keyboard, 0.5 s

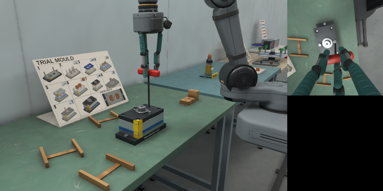R 19 167 809, 2 100 1, 99 -2 -14, 29. Base. Camera 411, 0 30 95, 100 1 0

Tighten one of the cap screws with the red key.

> a1 w1 q18 x9
